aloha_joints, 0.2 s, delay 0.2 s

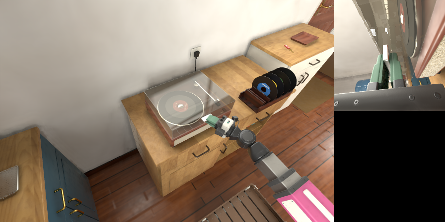R joints 0 94 23 62 75 -22 16, 733 66 157, 93 37 -3, -3 0 -100, 8. Camera 401 499 828, 56 -31 -77, -49 -87 0
[0.001, 1.641, 0.023, 0.062, 1.309, -0.389, 0.282, 0.08]

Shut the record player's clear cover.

[-0.002, 1.609, 0.021, 0.061, 1.469, -0.373, 0.108, 0.24]
